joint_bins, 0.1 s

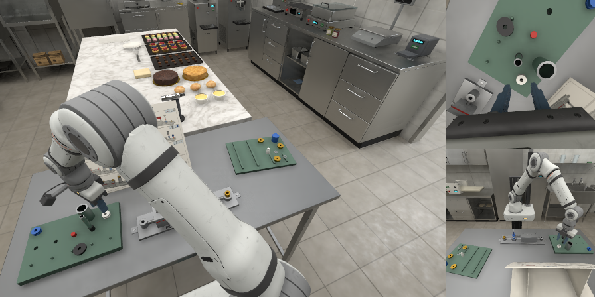R joints -38 39 94 0 47 88, 515 357 89, 0 0 -100, 76 64 0, 38. Torso joints 578. Base. Camera 1 119 715, 68 -27 -68, -37 -93 0

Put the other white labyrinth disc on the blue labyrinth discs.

128 128 127 128 129 128 88 128 128 128 128
